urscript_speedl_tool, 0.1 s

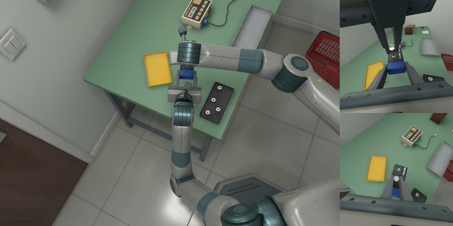R 16 882 594, -2 87 50, 100 -1 7, 19. L 18 932 552, 8 43 90, 100 -1 -8, 60. Camera 1088, -5 93 37, 100 6 0

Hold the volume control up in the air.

speedl(in_tool([0.000, 0.000, 0.000, 0.00, 0.00, 0.00]), a=5) # right
rq_move(255) # right
speedl(in_tool([0.000, 0.000, 0.000, 0.00, 0.00, 0.00]), a=5) # left
rq_move(156) # left
